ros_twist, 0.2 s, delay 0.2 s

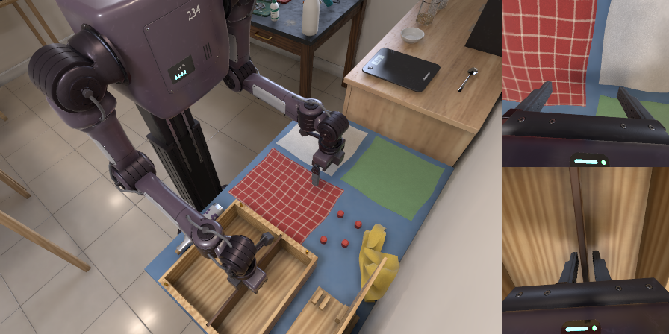R 421 -215 50, 0 0 -100, 100 0 0, 23. L 390 213 64, 0 0 -100, 0 100 0, 110. Base. Camera 647 -332 901, -45 39 -80, 75 65 -10

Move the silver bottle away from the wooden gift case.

right_twist: {linear: {x: -0.007, y: 0.003, z: 0.143}, angular: {x: 0.00, y: 0.01, z: 0.00}}
right_gripper: {position: 0.030}
left_twist: {linear: {x: 0.000, y: 0.000, z: 0.000}, angular: {x: 0.00, y: 0.00, z: 0.00}}
left_gripper: {position: 0.110}
cmd_vel: {linear: {x: 0.000, y: 0.000}, angular: {z: 0.00}}
